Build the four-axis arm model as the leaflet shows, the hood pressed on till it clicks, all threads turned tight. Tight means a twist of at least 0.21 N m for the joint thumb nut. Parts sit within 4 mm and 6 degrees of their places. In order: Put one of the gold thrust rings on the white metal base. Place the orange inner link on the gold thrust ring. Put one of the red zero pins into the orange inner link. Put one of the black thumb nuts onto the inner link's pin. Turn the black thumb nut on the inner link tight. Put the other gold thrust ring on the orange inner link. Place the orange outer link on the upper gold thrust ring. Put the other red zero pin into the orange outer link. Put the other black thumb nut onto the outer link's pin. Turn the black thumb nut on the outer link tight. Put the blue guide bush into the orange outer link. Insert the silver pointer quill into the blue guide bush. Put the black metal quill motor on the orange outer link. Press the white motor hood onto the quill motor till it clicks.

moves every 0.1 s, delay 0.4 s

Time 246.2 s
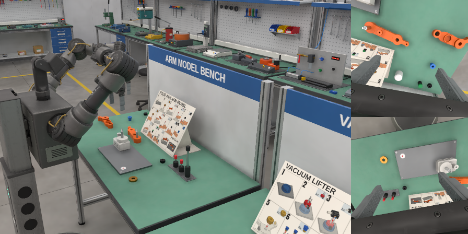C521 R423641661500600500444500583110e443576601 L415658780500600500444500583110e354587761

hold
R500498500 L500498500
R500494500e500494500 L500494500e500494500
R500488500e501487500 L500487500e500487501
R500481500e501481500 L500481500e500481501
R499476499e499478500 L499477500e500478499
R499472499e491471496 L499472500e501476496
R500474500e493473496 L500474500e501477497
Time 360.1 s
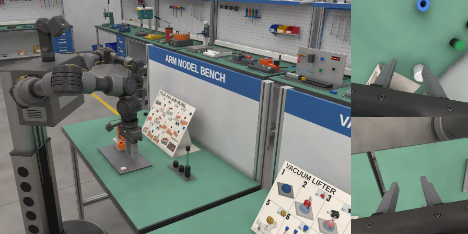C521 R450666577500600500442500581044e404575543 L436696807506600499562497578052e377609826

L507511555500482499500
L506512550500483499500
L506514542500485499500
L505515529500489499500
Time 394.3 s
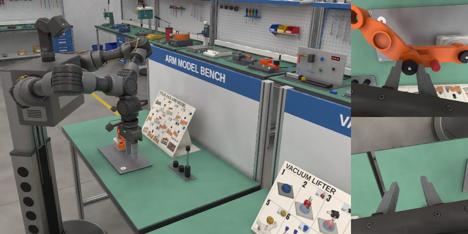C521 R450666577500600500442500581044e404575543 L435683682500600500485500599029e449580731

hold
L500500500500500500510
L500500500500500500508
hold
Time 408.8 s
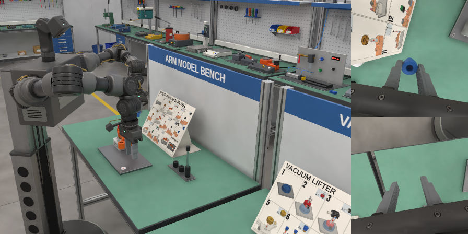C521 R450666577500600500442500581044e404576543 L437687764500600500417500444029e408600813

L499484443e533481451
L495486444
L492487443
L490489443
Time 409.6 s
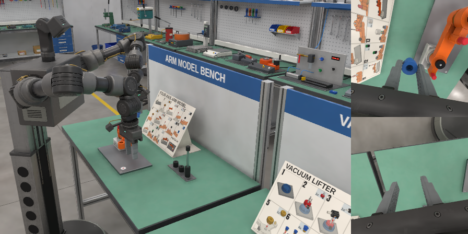C521 R450666577500600500442500581044e404576543 L441672718500600500418500443029e439579775

L488490443
L488491444
L488491444
L489492444
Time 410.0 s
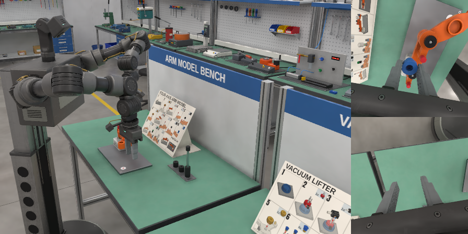C521 R450666577500600500442500581044e404576543 L436668695500600500417500444029e446574750

L489496446e490496448
L491510458
L494524473
L498527488
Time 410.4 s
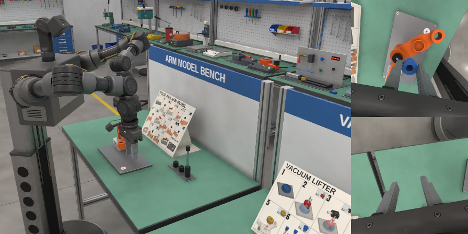C521 R450666577500600500442500581044e404576543 L431664671500600500418500443029e446572725

L500521498
L500511502
hold
hold
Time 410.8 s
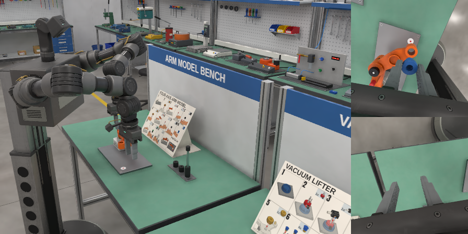C521 R450666576500600500442500581044e404576543 L427666654500600500418500443029e444574707

L500500500
hold
hold
hold
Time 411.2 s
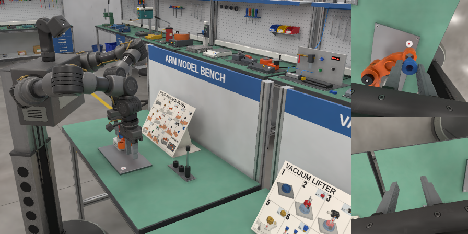C521 R450666577500600500442500581044e404576543 L427673652500600499417500444029e445579705

hold
hold
L500507501
L499514501
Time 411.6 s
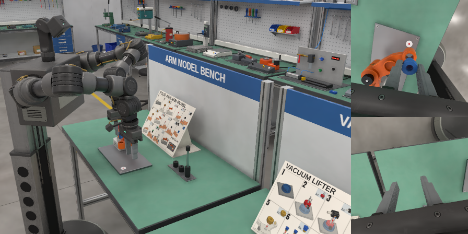C521 R450666577500600500442500581044e404576543 L427673652500600500417500444029e445579705

L499516501
L500514500
L500513500
L500512500
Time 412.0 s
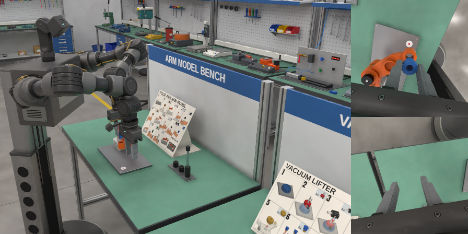C521 R450666577500600500442500581044e404576543 L427674652500600500417500444029e445579705

L500512501
L500510500
L500506500
hold
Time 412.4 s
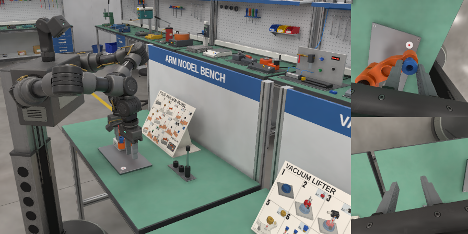C521 R450666577500600500442500581044e404576543 L427680652500600500417500444029e446584704

hold
hold
hold
L500500501500500500515
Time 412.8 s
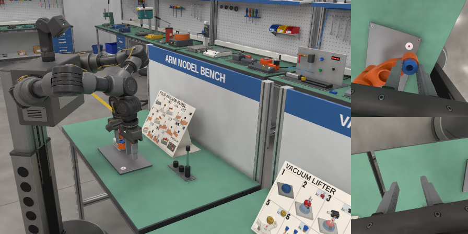C521 R450666577500600500442500581044e404576543 L427685652500600499417500444029e447588703

hold
hold
L500500500
L500495500
L500487500
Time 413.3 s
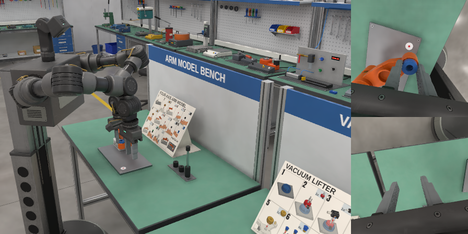C521 R450666577500600500442500581044e404576543 L427685652500600500417500444034e447588703

L500475501500499500500
L501463504500497500500
L504461515500492500500
L508467529500486500500e500473534
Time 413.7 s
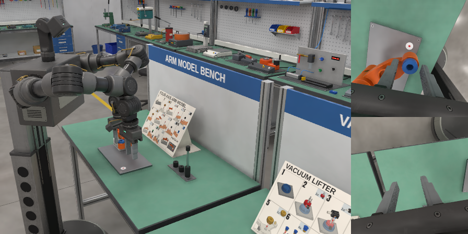C521 R450666577500600500442500581044e404576543 L427683653500600500417500444044e447587704

L511481542500482501500
L514496548500480501500
L515506550501480500500
L515509551501480500500
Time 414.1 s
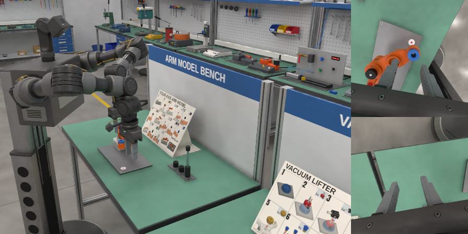C521 R450666577500600500442500581044e404576543 L428669656501600499422500437044e446578709

L513509550500481500500
L512510550500481500500e498507552
L511511551500481500500
L510512551500480500500
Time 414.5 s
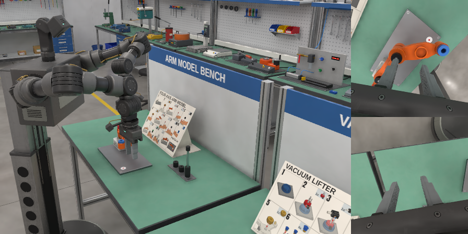C521 R450666577500600500442500581044e404576543 L434668676500600500443500418044e448575728

L507514550501481500500
L505516549501481500500
L502518549500481500500
L499520550500480500500e481516548
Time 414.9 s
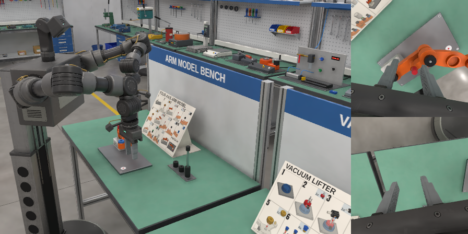C521 R450666577500600500442500581044e404576543 L439672698500600499469499405044e447578751

L497522549500480500506
L495523547501481500500
L493523546501481500500
L493523546500481500500
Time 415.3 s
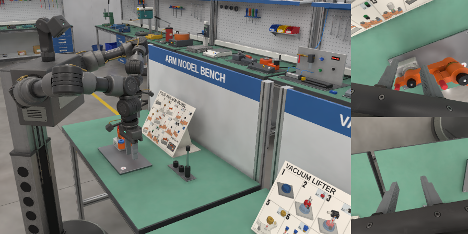C521 R450666577500600500442500581044e404576543 L441679718500600499496499400044e442586772

L493524546500481500500
L493524547500481500500e466516535
L493523545500481500500
L493520541500483500500
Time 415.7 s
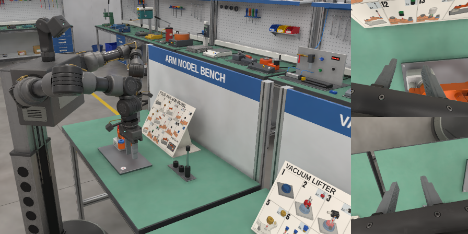C521 R450666577500600500442500581044e404576543 L439689738500600500525500403050e432594790

L495517533501486500500
L497512523501490500500
L498507513500494499500
L499502506500497499500
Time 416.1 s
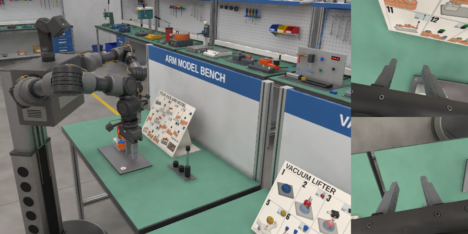C521 R450665577500600500442500581044e404576543 L436699757500600499550499414050e418601806

hold
hold
hold
hold
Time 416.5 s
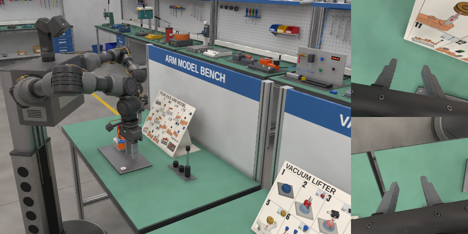C521 R450666577500600500442500581044e404576543 L434703766500600500561500421050e409605813

hold
L500500499
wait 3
B500500505
B500500517
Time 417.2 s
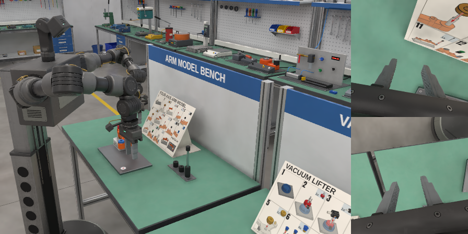C521 R450666577500600500442500581044e404576543 L434703766500600500561500421050e409605813

L499500500 B500500534
R501499502 B500500549
R501499503 L499501502 B500500560
L499501503 B500500563
L499500501 B500500562
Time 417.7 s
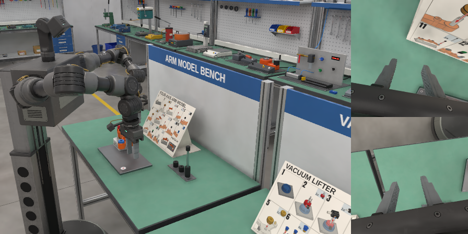C521 R452666579500600500440500580044e406576544 L432703768500600500563500422050e406605815

B500500554
B500500540
B500500524
R500501498 L501499498
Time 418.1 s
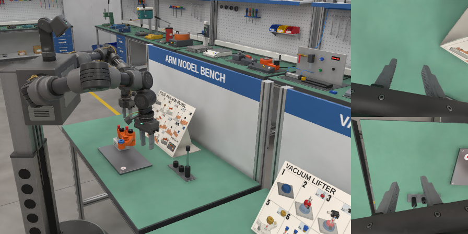C521 R466666602500600500427500569044e427576559 L414704784500600500575500434050e380605825

R500500497 L502499498
hold
R499500499
R499500501
